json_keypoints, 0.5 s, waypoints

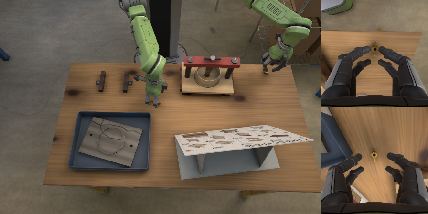R 600 -170 892, -1 0 -100, -86 51 1, 57, tips 18 -36 147, 18 37 147, -18 37 147, -18 -37 146. L 557 409 875, 0 -1 -100, 26 97 -1, 17, tips 18 17 147, 18 -17 147, -18 -16 147, -18 17 147. Base. Camera 1066 -238 1790, -41 8 -91, 22 98 -2
{"right": {"points": [601.3, -170.3, 1012.1, 633.6, -189.8, 891.7, 566.9, -150.4, 892.4], "thumb": [18.0, -36.5, 146.7], "index": [18.4, 37.0, 146.7], "middle": [-18.4, 36.7, 146.5], "ring": [-18.4, -36.7, 146.5]}, "left": {"points": [557.3, 410.1, 995.4, 561.6, 427.0, 875.2, 552.1, 391.1, 875.5], "thumb": [18.1, 16.6, 147.0], "index": [18.4, -16.6, 146.6], "middle": [-18.4, -16.4, 146.7], "ring": [-18.4, 16.9, 146.7]}, "base": [0.0, 0.0, 0.000]}

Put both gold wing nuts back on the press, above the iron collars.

{"right": {"points": [600.7, -169.6, 995.2, 634.0, -189.6, 875.2, 567.4, -149.6, 875.2], "thumb": [18.1, -36.6, 146.8], "index": [18.4, 37.2, 146.7], "middle": [-18.4, 36.7, 146.4], "ring": [-18.4, -36.9, 146.5]}, "left": {"points": [557.0, 410.6, 993.8, 561.2, 428.7, 873.8, 551.3, 392.3, 873.8], "thumb": [18.1, 16.8, 147.0], "index": [18.4, -16.6, 146.7], "middle": [-18.4, -16.8, 146.8], "ring": [-18.4, 16.5, 146.8]}, "base": [-0.1, 0.0, 0.000]}
